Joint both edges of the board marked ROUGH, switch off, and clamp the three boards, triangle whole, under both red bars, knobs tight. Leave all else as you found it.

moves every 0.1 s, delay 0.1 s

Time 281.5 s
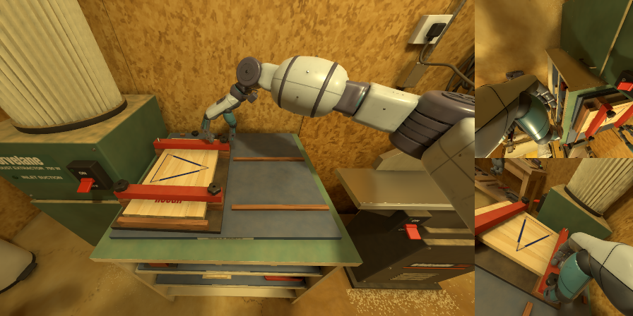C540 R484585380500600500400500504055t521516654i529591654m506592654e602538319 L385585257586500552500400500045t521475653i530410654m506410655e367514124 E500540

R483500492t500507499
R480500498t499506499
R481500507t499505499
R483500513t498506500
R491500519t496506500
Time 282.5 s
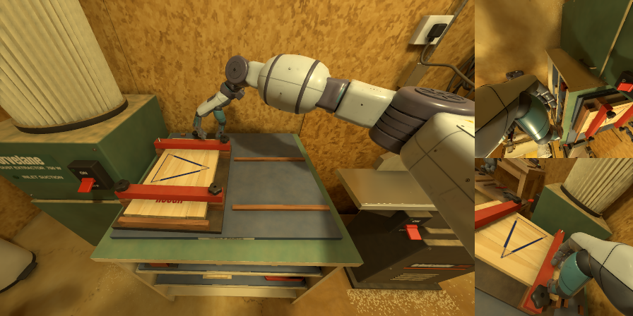C540 R477585386500600500400500504036t518536652i529591654m506592654e593537322 L385585257586500552500400500045t521475653i530410654m506410655e367514124 E500540

R524502495t501484502e520502493
R519502486t504484502e523501491
R511501480t509488502e520500492
R503500478t510494501e515499494
R494500481t508499500e507498497
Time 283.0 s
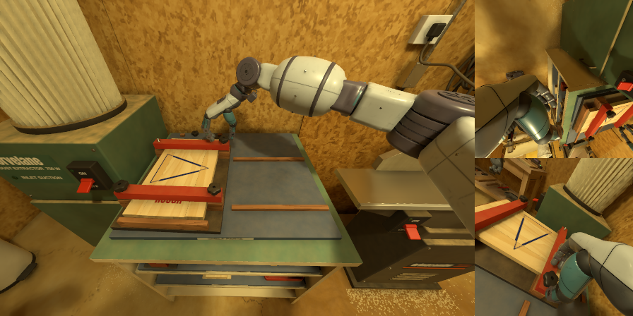C540 R485585382500600500400500503054t518518654i529591654m506592654e601538319 L385585257586500552500400500045t521475653i530410654m506410655e367514124 E500540

R487501485t504503500
R482500492t500506500
R480500498t498506500
R481500506
R485500512t497505499
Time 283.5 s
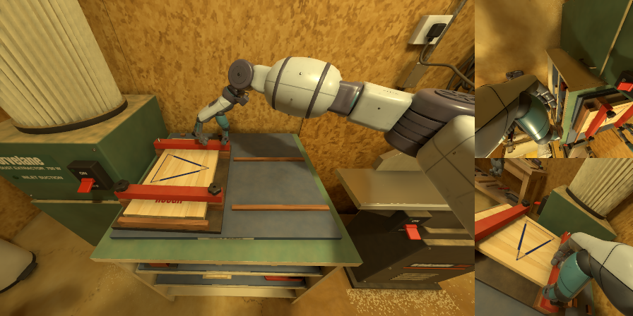C540 R478585377500600500400500504050t524521654i529591654m506592654e600537320 L385585257586500552500400500045t521475653i530410654m506410655e367514124 E500540

R491500511t496504499
Rt493503499
hold
R502501501t494499500
Rt494498500
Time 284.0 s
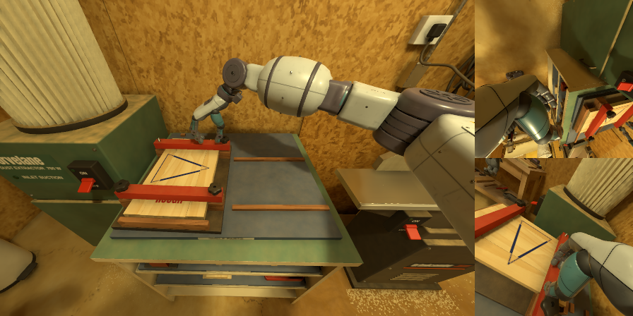C540 R474585380500600500400500504044t523528653i529591654m506592654e595538322 L385585257586500552500400500045t521475653i530410654m506410655e367514124 E500540

R502501506t494497500
R502501514t494496500e494499502
R506501520t494494500e494499502
R512502520t494492501
R519502515t495490501
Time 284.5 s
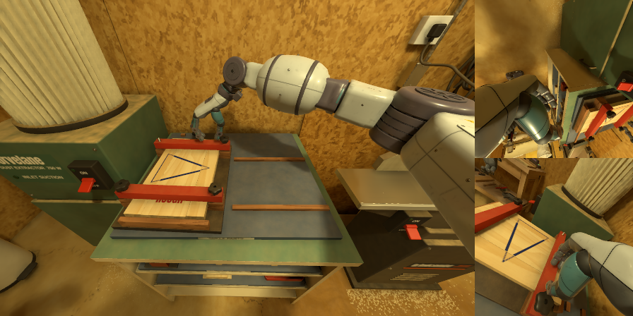C540 R475585384500600500400500504040t520532652i529591654m506592654e593537322 L385585257586500552500400500045t521475653i530410654m506410655e367514124 E500540

R524502507t498487502
R525502499t502485502
R521502490t505487502
R514501483t508492501e522498491
R506501479t507497500
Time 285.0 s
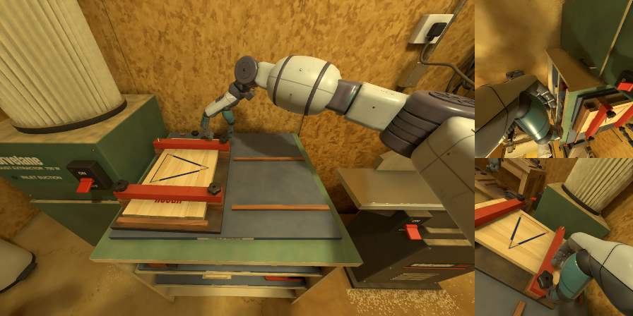C540 R484585385500600500400500503054t517518654i529591654m506592654e598538320 L385585257586500552500400500045t521475653i530410654m506410655e367514124 E500540

R498500480t505502500
R490501483t502506499
R485500489t500507499
R481500494
R480500502t499506500
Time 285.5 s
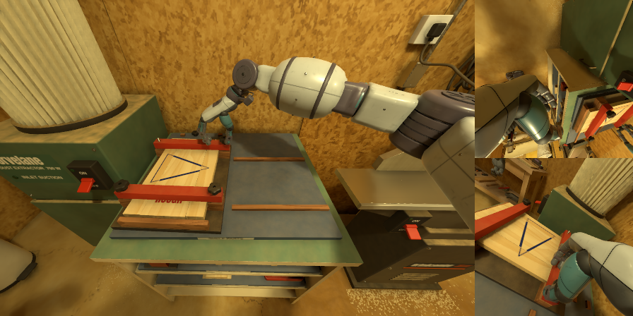C540 R481585377500600500400500504052t523520653i529591654m506592654e602538319 L385585257586500552500400500045t521475653i530410654m506410655e367514124 E500540

R481500510t498506500e481497507
R487500517
R494500521t495505500
R504502522t493501500
R512502520t493498500
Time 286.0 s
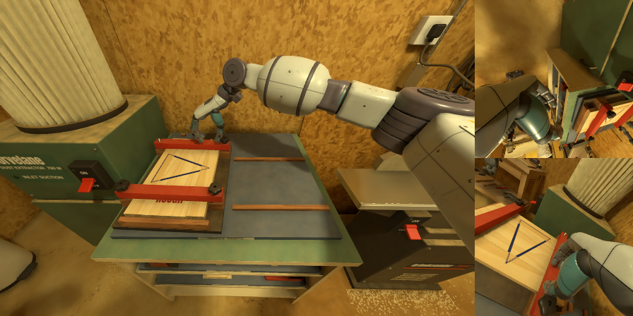C540 R474585382500600500400501504041t525530653i529591654m506592654e594537322 L385585257586500552500400500045t521475653i530410654m506410655e367514125 E500540

R519502515t493494500
R523502508t495489501
R524502500t498485501e519500493
R522502491t503482502e523499491
R516502483t507484502e521499492
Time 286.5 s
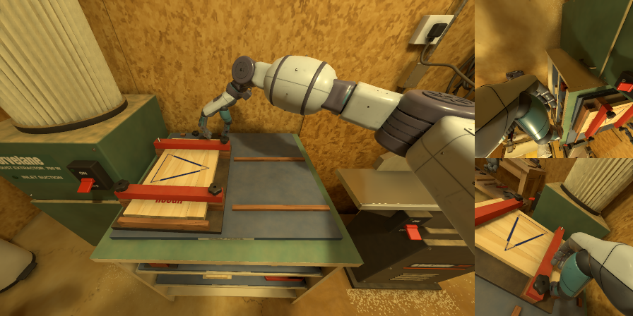C540 R482585387500600500400500503042t512529652i529591654m506592654e596538321 L385585257586500552500400500045t521475653i530410654m506410655e367514124 E500540

R507501478t510490502e519500492
R498500479t509497501e510499496
R490500483t504504500e504498498
R485501488t500507499
R481501494t499507499
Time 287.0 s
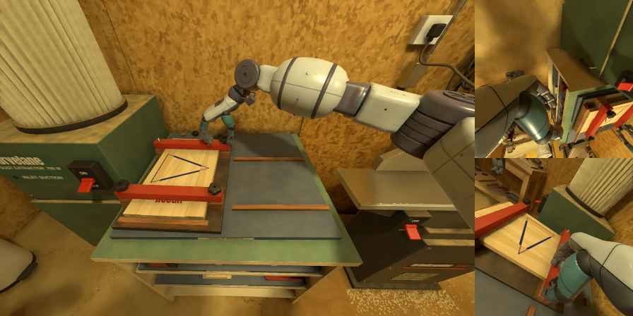C540 R483586377500600500400500504053t523518654i529591654m506592654e603538319 L385585257586500552500400500045t521475653i530410654m506410655e367514124 E500540

R480500502
R482499510t498505500
R487500517t497506500
R494500521
R503501523t493502500e492500502
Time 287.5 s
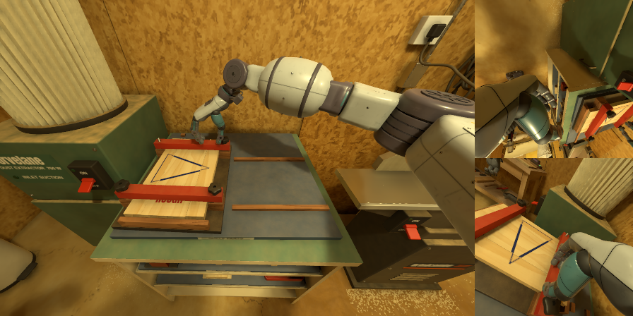C540 R474585380500600500400500504045t527527653i529591654m506592654e595538322 L385585257586500552500400500045t521475653i530410654m506410655e367514125 E500540

R512502521t492498500e497500501
R519502515t492494500e506501498
R523502508t494489501e515503494
R524502499t498486502e519502493
R522502490t503484502e523501491
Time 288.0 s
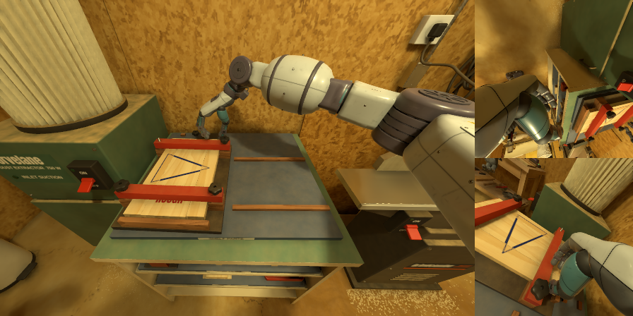C540 R480585387500600500400500504038t514533651i529591654m506592654e594538322 L385585257586500552500400500045t521475653i530410654m506410655e367514124 E500540

R515502483t507486502
R507501479t510491501
R504500483t509497501
R508500493t505502500
R511501500t501506500
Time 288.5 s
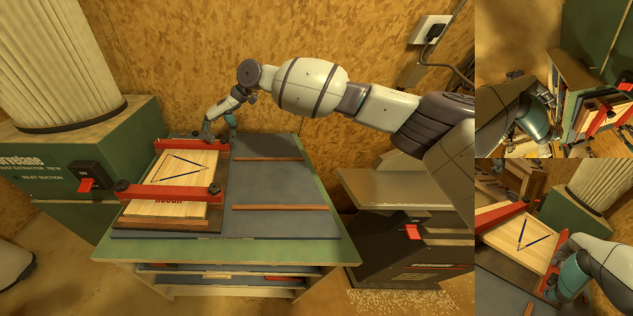C540 R486586380500600500400500503054t522517654i529591654m506592654e604538318 L385585257586500552500400500045t521475653i530410654m506410655e367514124 E500540

R508501502t499507499
hold
Rt499503500
hold
R500500500
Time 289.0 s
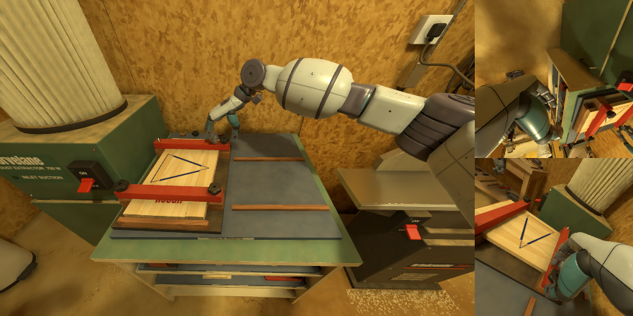C540 R488586380500600500400500504047t521524653i529591654m506592654e605539318 L385585257586500552500400500045t521475653i530410654m506410655e367514124 E500540

R505500499500501500500 B501500502
R511500497 B504501506
R517500495500502500500e518497491 B507501511
R522501493500503500500e522497489 B509502515
R527500492500504500500e528497485 B510502519
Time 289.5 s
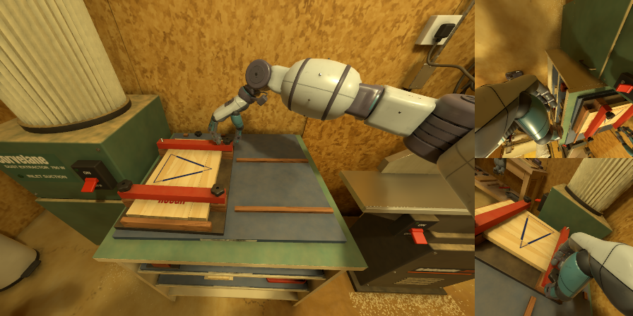C540 R493586379500600500400500506047t521524653i529591654m506592654e609539315 L385585257586500552500400500045t521475653i530410654m506410655e367514125 E500540

R531500489500504500500e530499483 B512503521
R533499487500504500500e531499481 B513503522
R532500487500505500500e529499481 B513503522
R530501488499505500500e527500481 B512503521
R527500489499504500500e523500483 B511503520
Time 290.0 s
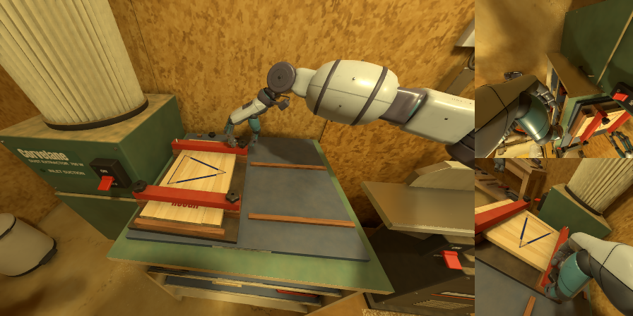C540 R508586373500600501401500514047t521524653i529591654m506592654e625538306 L385585257586500552500400500045t521475653i530410654m506410655e367514125 E500540

R523499490e521499484 B509502516
R517500492500502500500 B507502513
R511500495 B504501508
R505499497
hold
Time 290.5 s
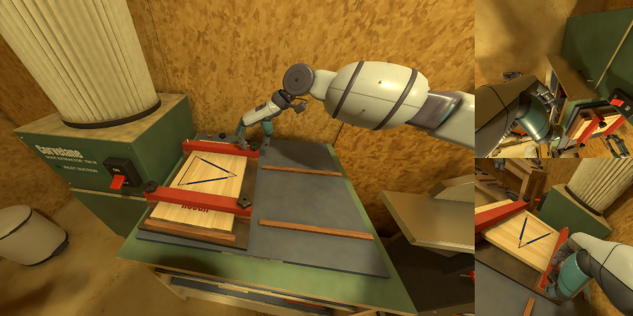C540 R517586369500600500402500518047t521524653i529591654m506592654e633537300 L385585257586500552500400500045t521475653i530410654m506410655e367514124 E500540

hold
hold
hold
R499493501t500498500i500502500m500501500
R498485503500501500500
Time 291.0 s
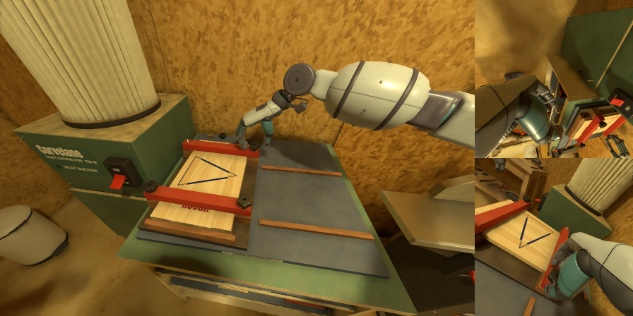C540 R517586369500600500402500517047t521524653i529591654m506592654e633537300 L385585257586500552500400500045t521475653i530410654m506410655e367514124 E500540

R492476512500503500500
R485474523500505500500
R476482538500506500500e469488523
R469493549500507500500e458490529
R465500554500507500500e451493531
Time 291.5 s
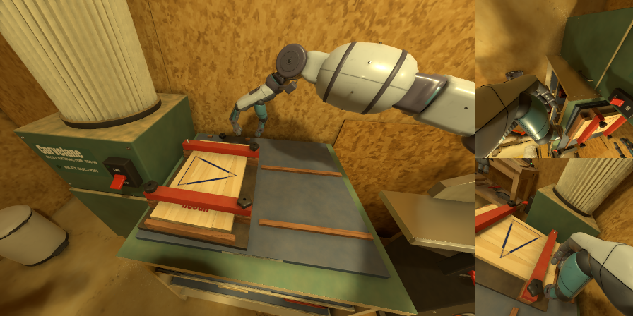C540 R510575380500600500403500524050t521523653i529593654m506593654e626533306 L385585257586500552500400500045t521475653i530410654m506410655e367514124 E500540

R465501555500508500500
R465500554501509500500
R465501554502509500500e446498524
R465501554502509500500e441496523
R467504553502509500500e440498520
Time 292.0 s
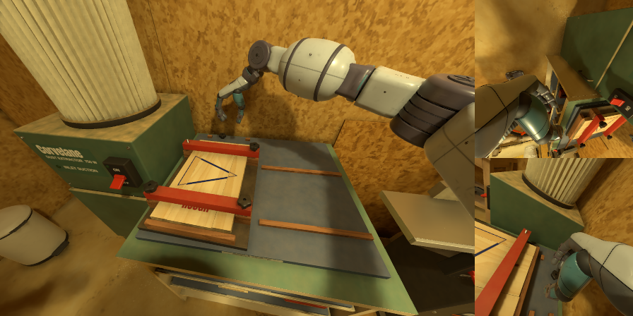C540 R493575407500600499407500537050t521523653i529593654m506593654e599531320 L385585257586500552500400500045t521475653i530410654m506410655e367514124 E500540

R473514542502507500500e451505514
R482529529502505500500e465513510
R491539516e483519505
R496542508e492521503
R499536504
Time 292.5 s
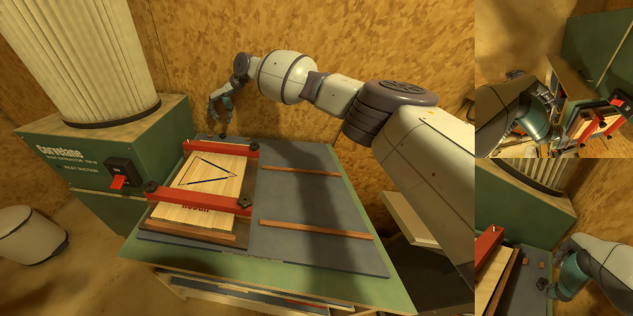C540 R482586423500600499411500545050t521523653i529593654m506593654e577535326 L385585257586500552500400500045t521475653i530410654m506410655e367514124 E500540

R499523502501500500500
R499510501
hold
R500500500
hold
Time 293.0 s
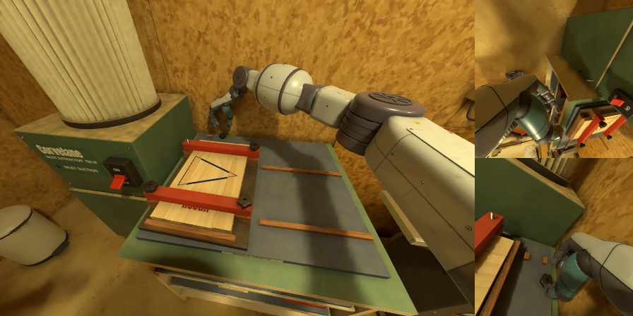C540 R482595424500600500411500545050t521523653i529593654m506593654e576541326 L385585257586500552500400500045t521475653i530410654m506410655e367514124 E500540

hold
R500509500
R499517500
R499523501
R498521501
R498522501
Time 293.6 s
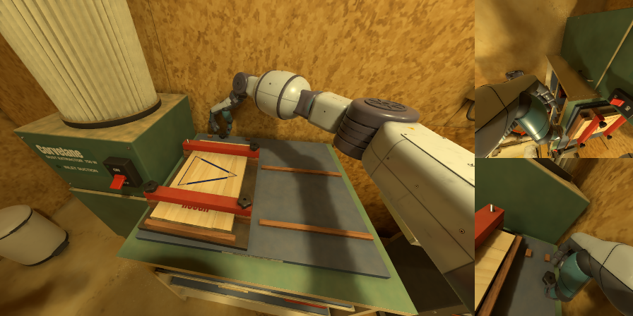C540 R482601424500600500411500545050t521523653i529593654m506593654e576544326 L385585257586500552500400500045t521475653i530410654m506410655e367514124 E500540

R498520500e497507500
R500513500
hold
R501501500
hold
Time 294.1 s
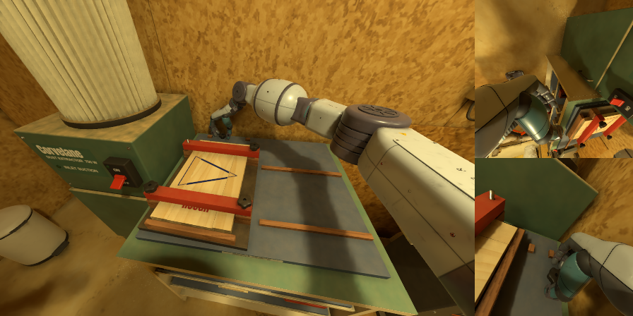C540 R481608424500600500411500545050t521523653i529593654m506593654e575547326 L385585257586500552500400500045t521475653i530410654m506410655e367514124 E500540

hold
Rt500504500i500497500m500497500
Rt500506500i500495500m500495500
hold
Rt500505500i500495500m500495500
Rt500504500i500496500m500496500
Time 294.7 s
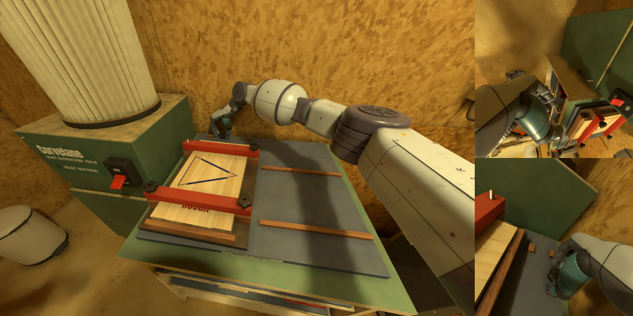C540 R481608424500600500411500545040t521528653i529589654m506588654e575547326 L385585257586500552500400500045t521475653i530410654m506410655e367514124 E500540

Rt500504500i500496500m500495500
Rt500505500i500496500m500496500
Rt500505500i500496500m500496500
Rt500500499i500496500m500501500
Rt500502499i501500500m500499500
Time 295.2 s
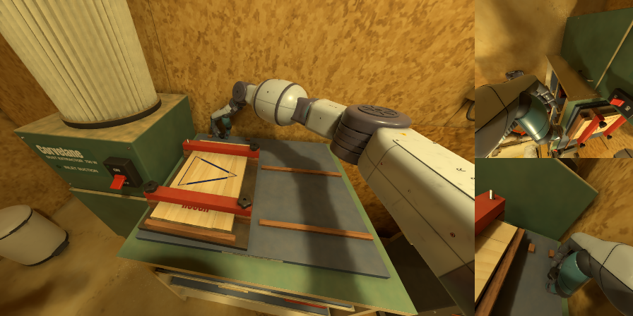C540 R481608424500600500411500545031t522532654i529583655m505584655e575547326 L385585257586500552500400500045t521475653i530410654m506410655e367514124 E500540

Rt501515496i500493498m500495498
Rt502527492i500485495m501491497
hold
Rt502523493m501491497
hold
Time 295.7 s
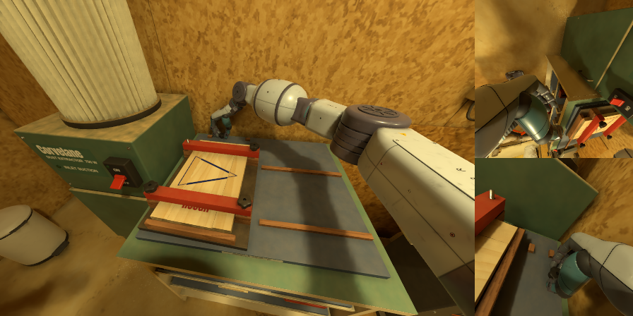C540 R481608424500600500411500545027t522535652i530581654m506584654e575547326 L385585257586500552500400500045t521475653i530410654m506410655e367514124 E500540

Rm500490497
hold
hold
R500491500500501500500
R499481500
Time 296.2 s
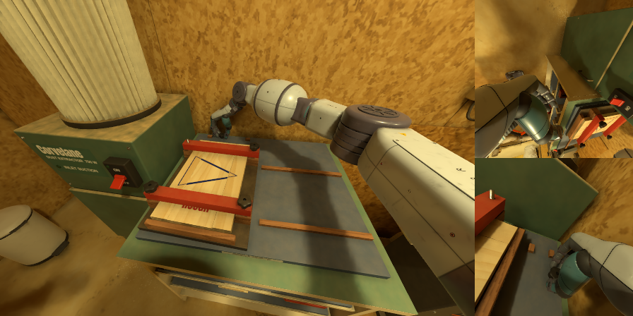C540 R481608424500600500411500546027t522535653i530581654m505584655e575547326 L385585257586500552500400500045t521475653i530410654m506410655e367514124 E500540

R499464499500502500500
R499454498500503500500e504473501
R499445499500504500500t502524493i499486496m501490496e504467500
R497447496499505499500t502522494i499487497e503468498
R488454487498511498500e502465498
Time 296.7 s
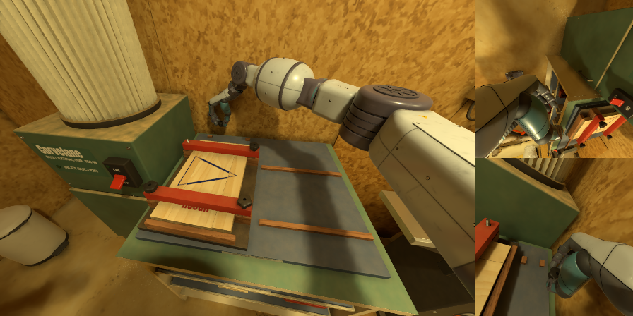C540 R481588424500600500413500550026t522535653i530581654m505584654e576537326 L385585257586500552500400500045t521475653i530410654m506410655e367514124 E500540

R479464476497518496500
R470479465495524495500t502526492i499485495m501489496
R465492459494527494500t503529490i499483494m501488496
R462499456493530494500t503532488i499481493m501487495e478463497
R460500454492534495500e470464497
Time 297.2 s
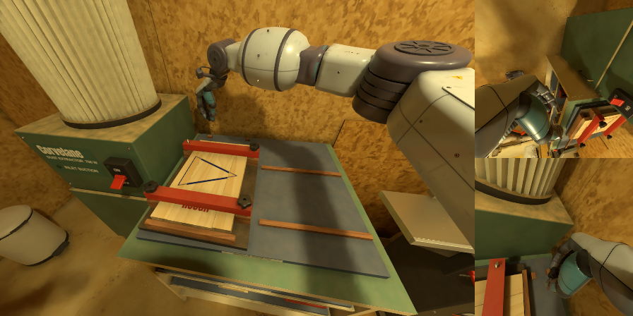C540 R469576409506599492437510577026t522535653i530580654m505583654e575520325 L385585257586500552500400500045t521475653i530410654m506410655e367514124 E500540

R461500454491537496500e463468497
R461503453491538496500e457475497
R467504461492531497500e461481497
R479511474495518498500
R491512489
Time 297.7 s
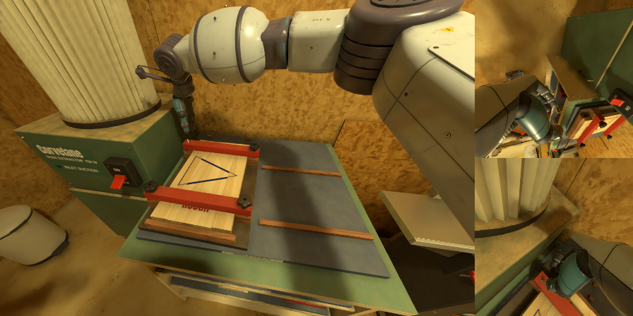C540 R451577386502597475490525596025t522536653i530580654m505583654e558505324 L385585257586500552500400500045t521475653i530410654m506410655e367514124 E500540

hold
R500502500t502526492i500485495m501489496
Rt501521494i500488497m501490497
Ri499488496
hold
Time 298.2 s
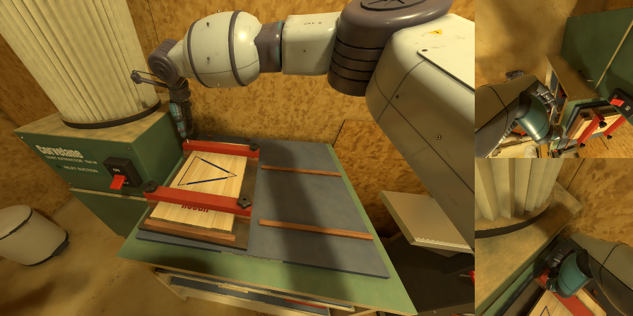C540 R450580384502597474492526596026t522535653i531580654m505583654e556506324 L385585257586500552500400500045t521475653i530410654m506410655e367514124 E500540

hold
R500505501
R500509501
R500510500
R500506499
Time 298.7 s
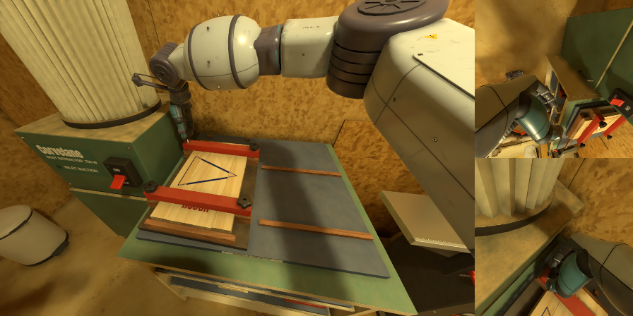C540 R450582385502597474492526596026t522535653i530580654m505583654e555507324 L385585257586500552500400500045t521475653i530410654m506410655e367514124 E500540

R501503498
R501502497501500500500
R500501497503500500500
R499501497505500500500
R499500496510500500500t503526492i500486496m501489496
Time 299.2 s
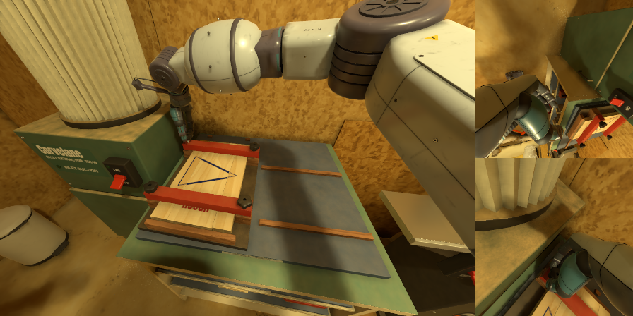C540 R450584384502597477492523597026t522535653i530580654m505583654e556507324 L385585257586500552500400500045t521475653i530410654m506410655e367514124 E500540

R500500495514500501500t502522493i500488496m501490496e509484495
R500500494516500502500t503526492i499486496m501489496
R501502495514500502500t502522493i499488496m501490496
R501505497509500501500
R500508499t502524493i499487496m501489496
